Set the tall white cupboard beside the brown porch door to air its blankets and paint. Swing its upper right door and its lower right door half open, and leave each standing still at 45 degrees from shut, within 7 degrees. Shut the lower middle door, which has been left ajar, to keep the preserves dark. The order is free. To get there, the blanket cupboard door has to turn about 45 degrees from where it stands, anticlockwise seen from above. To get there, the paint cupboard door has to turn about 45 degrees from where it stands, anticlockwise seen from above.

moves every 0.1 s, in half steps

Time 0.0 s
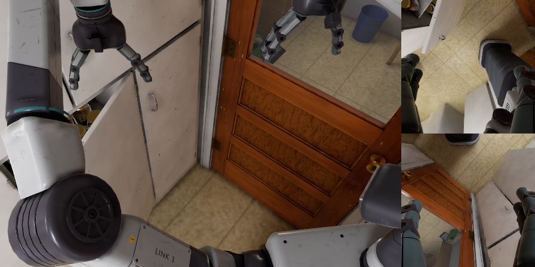C553 R553604383500600500401500489126t500425646i512574647m488574647e628591341 L455620374500600500599500511126t500575645i512426647m488426647e461596287

R504498497 L504496497t500499500i500501500m500501500
R507498495 L506504501502498498500t500495500i500505500m500505500
R512500490 L511516506503494495500i500505500m500505500
R518500486 L516532511507488493500t500495500i500505500m500505500
R523500483 L519544515508482490500t500496500i500504500m500504500
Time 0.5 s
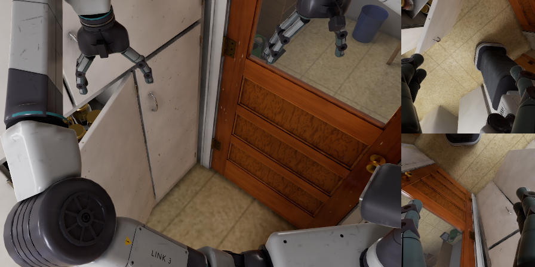C553 R555605381500600500401500489126t500425646i512574647m488574647e630590341 L458625377504600503598495517120t500569646i512432647m488432647e460597286

R527502481502500500500 L519558517512476486500t500496500i500505500m500505500
R530502478 L520568519515474483500i500504500m500504500
R532502476 L517574517517472481500t500497500i500504500m500504500
R534502475 L513574514519470480500t500497500i500504500m500504500
R534504475e537492489 L508572511519470480500t500497500i500504500m500504500
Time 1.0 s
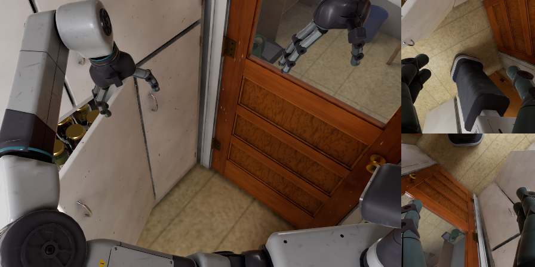C553 R563606376500600501401501489126t500425646i512574647m488574647e641588340 L461645382517596520589476540107t500564646i512439647m488439647e450607279

R530502478502500500500 L505572507519472480500t500497500i500504500m500504500
R527500483 L503570504519472482500t500497500i500504500m500504500e462562460
R521502484 L498570502519472482500t500497500i500504500m500504500e466566458
R518502486 L496568503519472482500t500497500i500504500m500504500e470568459
R515500491e510506508 L496572503519470482500t500497500i500504500m500504500e477564455
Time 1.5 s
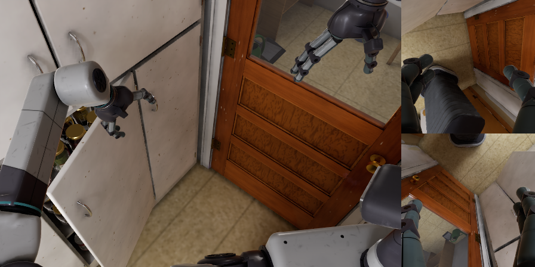C553 R568607372501600502401501489126t500425646i512574647m488574647e649587338 L461664384526587542570453555097t500559646i512445647m488445647e440625268

R509498494e504508511 L494566501517470484500t500497500i500504500m500504500
R507498497 L492566500517470484500t500496500i500504500m500504500
L489568496519468484500t500496500i500505500m500505500
L489566494519468484500t500496500i500505500m500505500
L487562494517470484500t500497500i500505500m500505500
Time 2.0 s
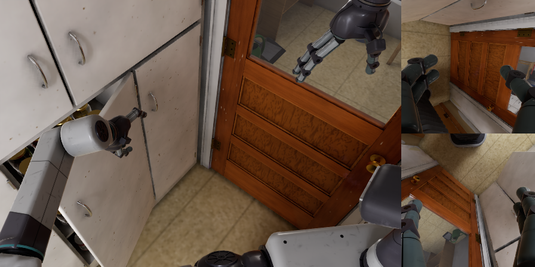C553 R569607372501600502401501489126t500425646i512574647m488574647e650588339 L458683385523574563544435562085t500554646i512451647m488451647e440632255

L485562497518470486500t500497500i500505500m500505500
L482564499516468487500t500496500i500505500m500505500
L482562499516466487500t500496500i500505500m500505500
L481560497516466489500t500496500i500505500m500505500
L481558497516466489500t500496500i500505500m500505500
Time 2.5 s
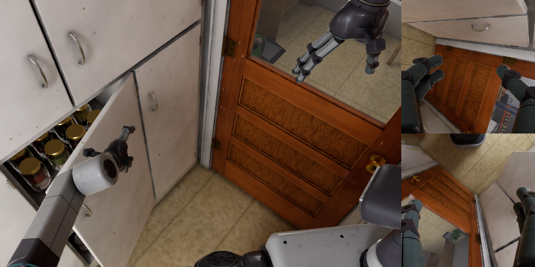C553 R569607372501600502401501489126t500425646i512574647m488574647e650588339 L452700386510562578517422560073t500548646i512458647m488458647e441632251

L480556500516466489500t500496500i500505500m500505500
L480556500516464489500t500496500i500505500m500505500
L478552502514464489500t500496500i500505500m500505500
L476548504512466490500t500496500i500505500m500505500
L474546505513464491500t500495500i500505500m500505500
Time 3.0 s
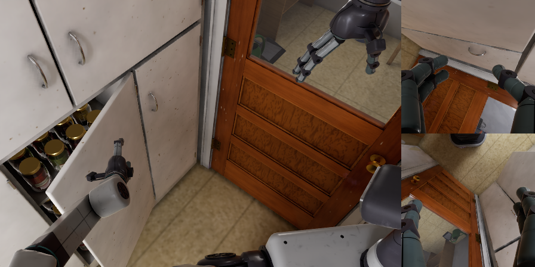C553 R569607372501600502401501489126t500425646i512574647m488574647e650588339 L445715387490551585490414550060t500543646i512465647m488465647e441626262

L472546505513462491500t500495500i500505500m500505500e479520553
L472542505511462492500t500495500i500505500m500505500e476538543
L471538508509462492500t500495500i500505500m500505500e474550535
L469534510507462493500t500495500i500505500m500505500
L470528512505462495500t500495500i500505500m500505500
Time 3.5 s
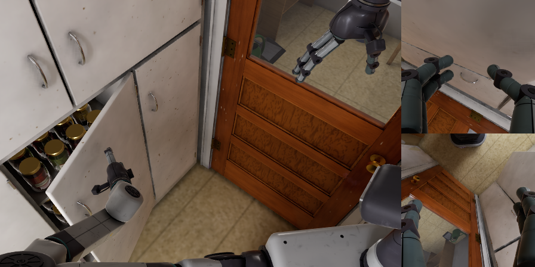C553 R569607372501600502401501489126t500425646i512574647m488574647e650588339 L436726389464546581468412536045t500535646i512472647m488472647e435635274

L470522512505466495500t500495500i500505500m500505500
L474514511503472495500t500494500i500505500m500505500
L476506511504478497500t500494500i500505500m500505500
L477502508502482498500t500494500i500505500m500505500
L469500510t500495500i500505500m500505500
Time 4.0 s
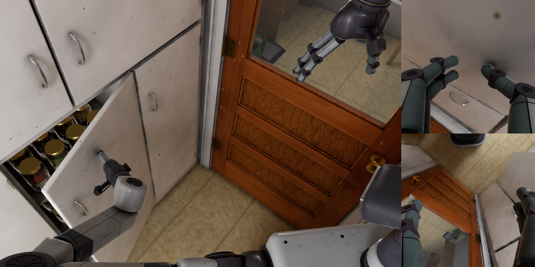C553 R569607372501600502401501489126t500425646i512574647m488574647e650588339 L428729393449546573458413525029t500526646i512480647m488480647e431647277

L465496511500498500500t500494500i500505500m500505500
L463496511500504500500t500495500i500506500m500506500
L465496511500506500500t500495500i500506500m500506500
L466496513500506500500t500495500i500506500m500506500
L468494512t500495500i500505500m500505500
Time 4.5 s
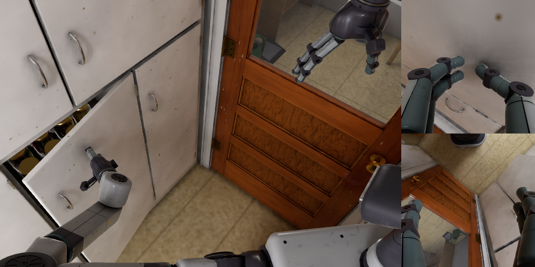C553 R569607372501600502401501489126t500425646i512574647m488574647e650588339 L418730396452546574459413527013t500518645i512488647m488488647e431647277

L466494515500504500500t500495500
L466496515500506500500t500495500
L466496517t500498499i500502499m500502499
L469496518502504500500t500494498i500505498m500505498
L473496517502506500500t500498500i500499500m500499500
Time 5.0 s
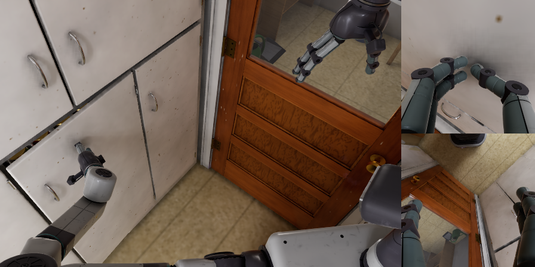C553 R569607372501600502401501489126t500425646i512574647m488574647e650588339 L409730401455546577460413528001t500511644i512492646m488492646e431650277

L474496513t500499501i500499501m500499501
L483496507
Li500499500m500499500
hold
L502496500t500502501
hold
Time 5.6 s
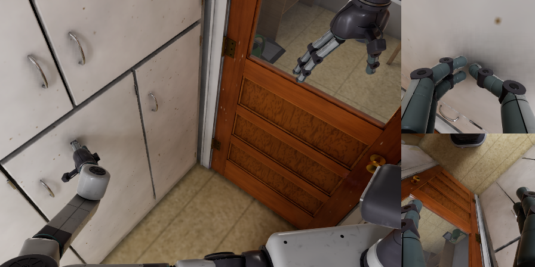C553 R569607372501600502401501489126t500425646i512574647m488574647e650588339 L406729403456546577460413529002t500509645i512490646m488490646e431652277

Lt500503501
hold
R504498497 Lt500504501
R506496497
R507496495
Lt500504502
R504498497
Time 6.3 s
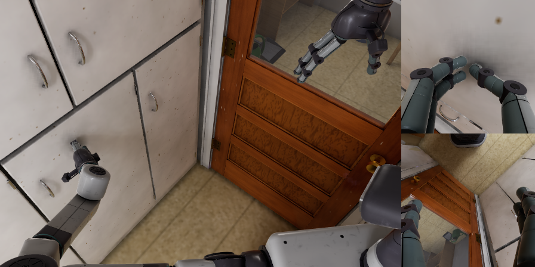C553 R569607371501600502401501489126t500425646i512574647m488574647e651588339 L406730403456546577460413529003t500510645i512490646m488490646e430652277

Lt500505502
L502496498t500508502i500497500m500497500
L513496491t500515501i500491500m500491500
L528496487500500498500t500519501i500489500m500489500
L548498487501496494500t500514500
L566502494502492487500t500501499
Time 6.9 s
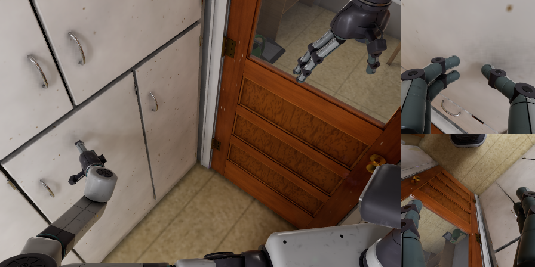C553 R569607371501600502401501489126t500425646i512574647m488574647e651588339 L413730401456547576456414527031t500528646i512480646m488480646e431650277

L578506514504486479500t500495499
L580510536507484474500
L581514552513484471500
L577516563517486470500
L572514568521488472500
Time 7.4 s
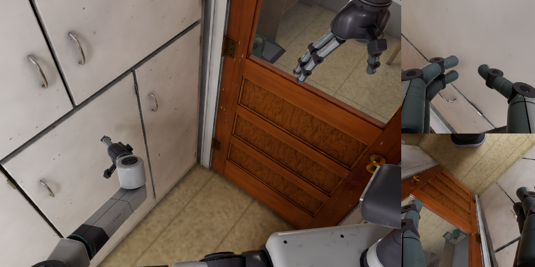C553 R569607371501600502401501488126t500425646i512574647m488574647e651588339 L433734413458550576433426512027t500523645i512479646m488479646e431675280

L573512572526490475500
L570512568528490478500
L567514565531490480500
L565514563533490482500
L558512558531488482500e564588547
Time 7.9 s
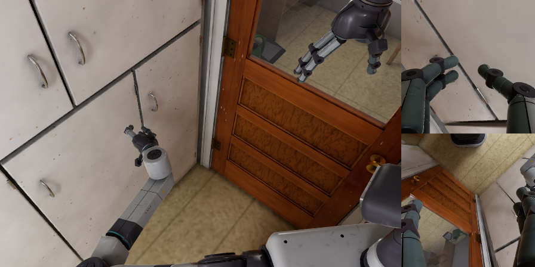C553 R569607371501600502401501489126t500425646i512574647m488574647e651588339 L451738432459537584420442487027t500522645i512479646m488479646e444708291

L557512554531486482500
L554510551529484482500
L549510546527482483500
L545508544527482481500
L544510540525480479500
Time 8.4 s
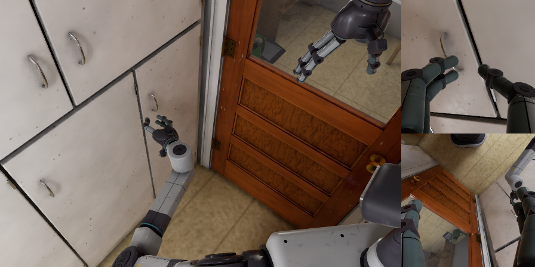C553 R569607371501600502401501489126t500425646i512574647m488574647e651588339 L463742445451524584416463461027t500522645i512479646m488479646e464726304

L539506535523478479500
L537506534521476480500
L533506534518476478500
L526506532516478479500
L520506531514478479500
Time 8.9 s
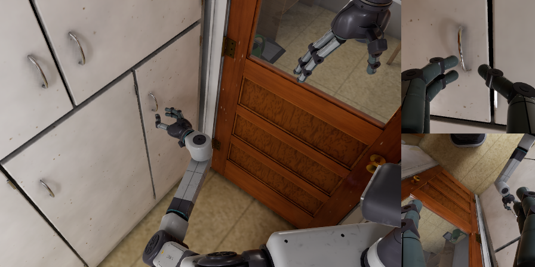C553 R569607371501600502401501489126t500425646i512574647m488574647e650588339 L471745455438521576422488439027t500522645i512479646m488479646e482732318

L513504528511480482500
L507504525508486486500
L498504523504492491500
L491502518503494493500
L492500510
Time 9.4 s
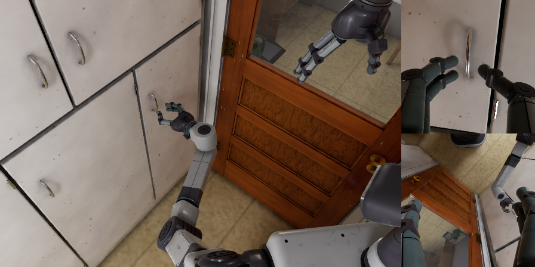C553 R569607371501600502401501489126t500425646i512574647m488574647e650588339 L471747461432524570428500430027t500522645i512479646m488479646e491730328

hold
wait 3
L502496498
L502494498
hold
L501494496
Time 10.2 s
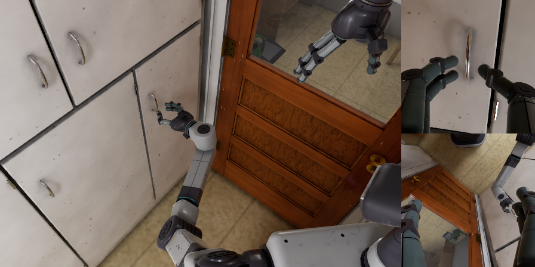C553 R569607371501600502401501489126t500425646i512574647m488574647e651588339 L471746462433524570428500431027t500522645i512479646m488479646e492730328

hold
hold
L492500510
L482506522t500498500i500502500m500502500
L471510532t500496500i500505500m500505500
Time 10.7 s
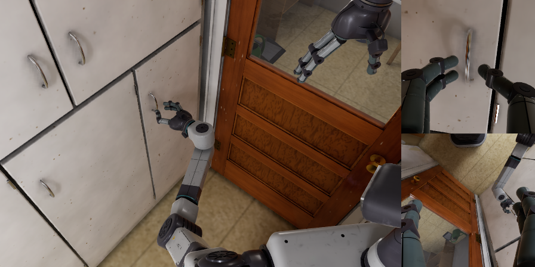C553 R569607371501600502401501489126t500425646i512574647m488574647e651588339 L468747464432524570428500431026t500522645i512479646m488479646e492729330

L469512532t500496500
L473508530t500496500i500505500m500505500
L480506522t500496500i500505500m500505500
L487502515t500496500i500505500m500505500
L491500508t500496500i500505500m500505500
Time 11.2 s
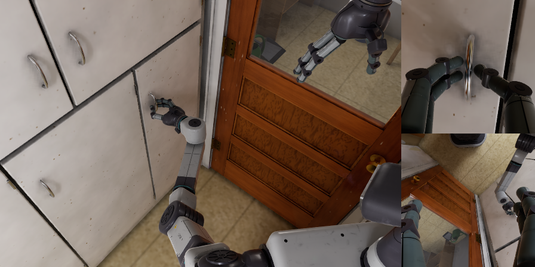C553 R569607371501600502401501489126t500425646i512574647m488574647e651588339 L462750471432524570428500431012t500516645i512486647m488486647e493723337

Lt500496500i500505500m500505500
L500498498t500496500i500505500m500505500
Lt500496500i500505500m500505500
Lt500496500i500505500m500505500
Lt500496500i500504500m500504500
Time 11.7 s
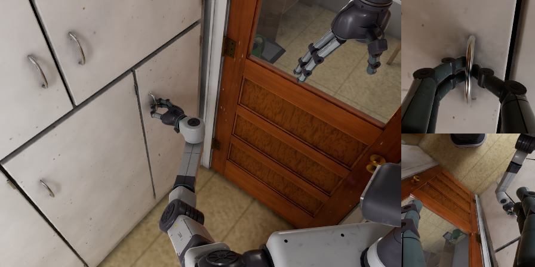C553 R569607371501600502401501489126t500425646i512574647m488574647e651588339 L461751472433524570428500431000t500510645i512493647m488493647e493723338

Lt500496500
Lt500498499i500503499m500503499
L505496495t500490495i500509496m500509496
L511496492t500484491i500514493m500513493
L520496486t500490495i500509496m500507496
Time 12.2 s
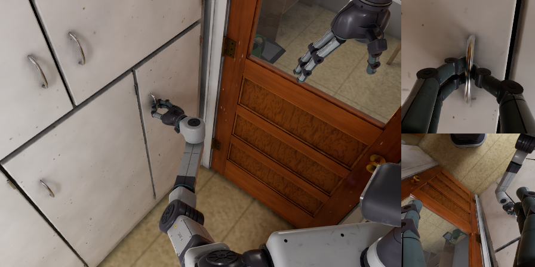C553 R569607372501600502401501489126t500425646i512574647m488574647e651588339 L461751471433524570428500431000t500506644i512496646m488499645e493723337

L529496482502498500500t500490495i500510496m500507497
L542496476500496500500t500488494i500512494m500509496
L552496472500496500500t500485492i500513493m500511495
L560498470500496502500t500483490i500514492m500512493
L564498472500494502500
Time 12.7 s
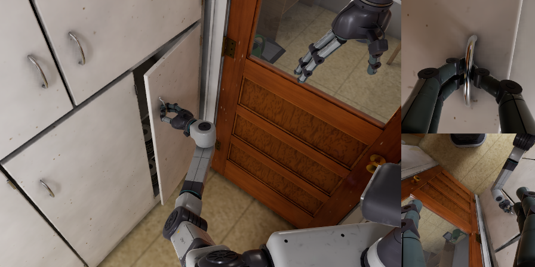C553 R569607371501600502401501489126t500425646i512574647m488574647e651588338 L472751466431523568430500429000t500504643i512499645m488499645e496727333

L576498471500494500500t500486492i500512494m500511494
L585496474500494500500
L589498477500492500500t500485492i500513494m500512494
L592496481500492500500t500485491i500513493
L591496487500492500500t500484491
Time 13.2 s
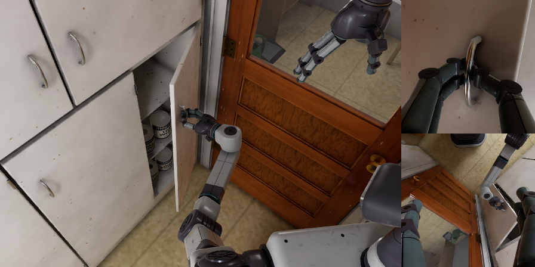C553 R569607371501600502401501489126t500425646i512574647m488574647e650588339 L493751460427524564434500425000t500503643i512499645m488500645e507730333

L582496493500492500500t500483490i500514492m500514493
L573496498500494500500t500482489i500515492m500515492
L563496500500496500500
L555496502500496500500t500482489
L547498503500496500500t500484491i500512493m500512493
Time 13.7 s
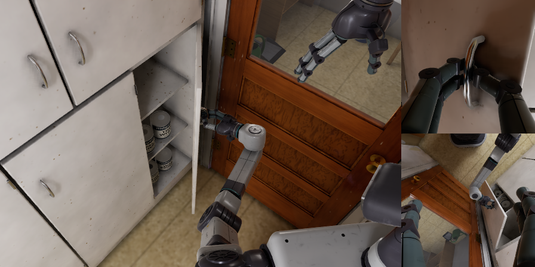C553 R569607371501600502401501489126t500425646i512574647m488574647e650588339 L512751460423524560438500421000t500503643i512500645m488500645e521726338

L539496503t500490495i500507496m500507496
L531498502500498500500t500500499i500497499m500497499
L523496502t500508502i500491501m500490501
L516496501500498500500t500508502i500491501
L510498500m500493502
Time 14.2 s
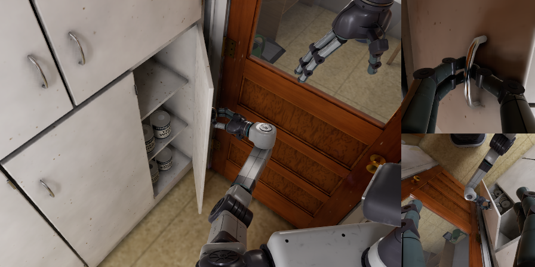C553 R570607371501600502401501489126t500425646i512574647m488574647e651588339 L520751461422523558440500420000t500509644i512492646m488492645e528722341

L506496499
hold
L502498498t500501500
L500498498
hold
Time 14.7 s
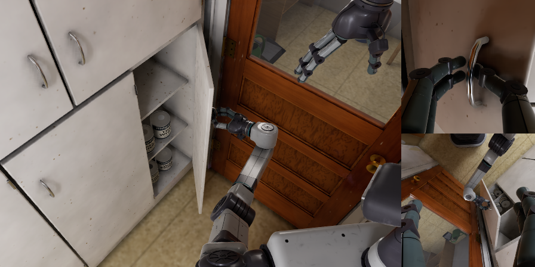C553 R570607371501600502401501489126t500425646i512574647m488574647e651588339 L521751461422523558440500420005t500512645i512489646m488489647e529721342

hold
hold
hold
L497498496
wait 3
L502496498t500506500i500494500m500494500
L506496497t500510500i500490500m500490500
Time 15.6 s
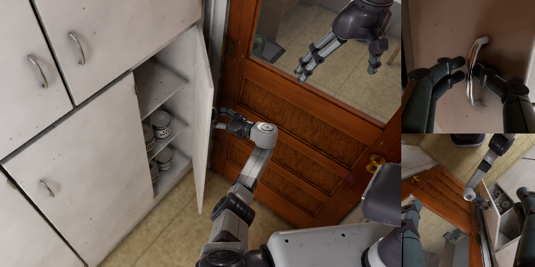C553 R570607371501600502401501489126t500425646i512574647m488574647e651588339 L521751461422523558440500420011t500515645i512486646m488487647e529721342

L509494496
L513494493m500494500
L519492484
L523488473
L527480458503502504500
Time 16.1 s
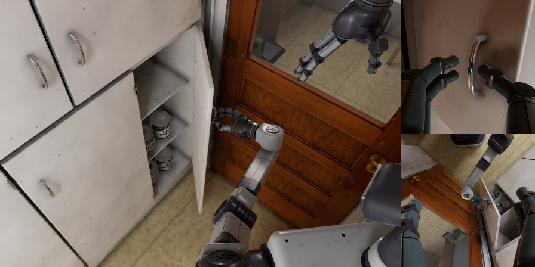C553 R570607372501600502401501489126t500425646i512574647m488574647e651588339 L526749457422523558440500420025t500522645i512479646m488479647e530723340

L524472445505502507500
L514462426508502509500
L500454414510502512500e450548442
L482446408511502514500
L467440411509502515500
